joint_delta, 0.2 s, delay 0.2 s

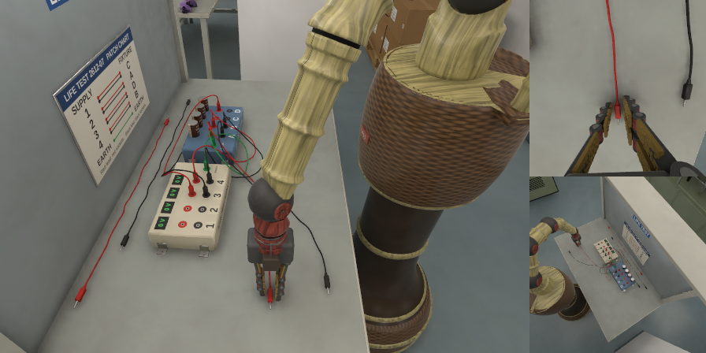R joints -35 39 60 55 10 23 -59, 500 349 22, 0 8 -100, -100 9 1, 22. Torso joints 413. Base. Camera 550 733 730, -7 -73 -68, -100 9 0

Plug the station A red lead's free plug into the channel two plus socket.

R500502504498505490494478 B500500500
